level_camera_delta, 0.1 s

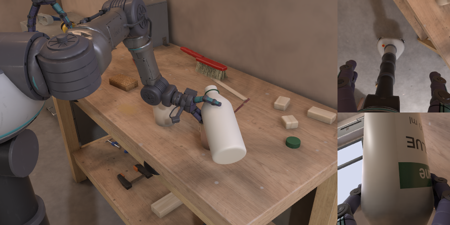R 96 441 731, 88 21 -42, -5 93 36, 69, tips 0 -37 96, 8 43 96, -8 42 96. L -289 222 788, 0 100 0, 99 0 -15, 83, tips 0 50 96, 8 -49 97, -8 -49 97. Camera 600, -3 51 86, 100 5 0

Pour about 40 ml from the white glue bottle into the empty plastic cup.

R511502499498503500485t500544484i500457493m500457493 L499500500
